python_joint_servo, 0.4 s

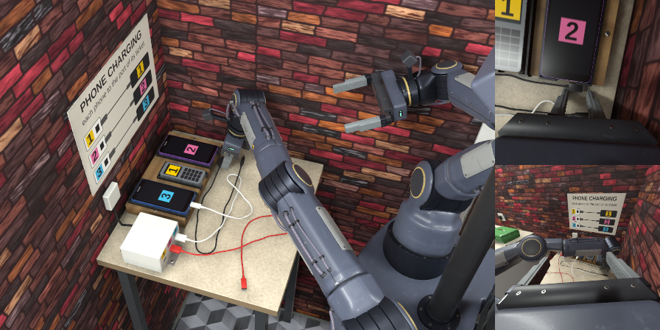R joints 59 -44 10 139 72 79 66, 307 -197 1181, 80 54 -25, 58 -82 7, 110. L joints -35 92 26 19 -56 78 64, 606 -197 865, 24 7 -97, 26 -97 0, 34. Torso joints 505. Camera 46 719 1997, 33 -60 -73, -88 -48 0
right.servo_j([1.027, -0.766, 0.166, 2.435, 1.260, 1.377, 1.156])
right.gripper.move(0.110)
left.servo_j([-0.608, 1.612, 0.460, 0.330, -0.971, 1.367, 1.109])
left.gripper.move(0.034)
torso.move(0.505)

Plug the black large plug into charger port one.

right.servo_j([1.027, -0.764, 0.165, 2.437, 1.260, 1.376, 1.151])
left.servo_j([-0.572, 1.526, 0.502, 0.557, -1.034, 1.316, 1.239])
left.gripper.move(0.031)
torso.move(0.506)
